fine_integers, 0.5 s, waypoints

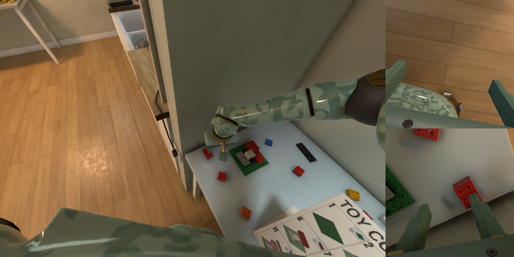R 449 -36 813, 8 2 -100, -32 95 0, 52. L -59 315 513, -20 30 -93, 84 55 0, 110. Base. Camera 139 12 1362, 58 10 -81, 16 -99 0
44901,-3596,81258,-4958,30169,136,5177,-5875,31473,51259,-13336,-24660,-2500,11000,0,0,0

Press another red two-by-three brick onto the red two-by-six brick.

45414,-736,78199,-9667,28897,441,5177,-5860,31500,51341,-13336,-24661,-2501,11000,3,-15,6
